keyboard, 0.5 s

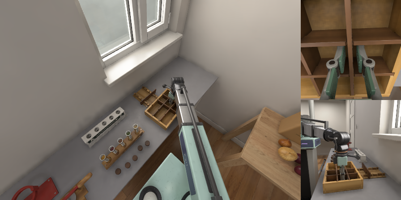R 174 819 521, 0 100 0, 65 0 76, 20. Base. Head 44 57. Camera 856, 0 84 55, 100 0 0

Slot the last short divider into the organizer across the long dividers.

> a12 r60 w2 e6
